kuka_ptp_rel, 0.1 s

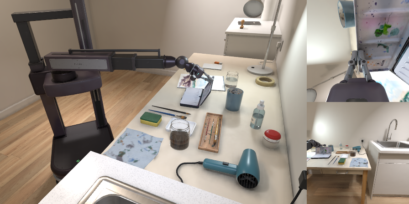R joints -63 114 146 -22 -31 115, 494 793 118, 56 68 -48, -30 -37 -88, 1. Torso joints 461. Camera 1394 127 623, -81 28 -51, 35 94 -3

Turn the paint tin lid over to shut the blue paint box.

PTP_REL {A1 -0.28, A2 -7.4, A3 -7.5, A4 -1.22, A5 0.75, A6 1.42}
GRIP(0.2)
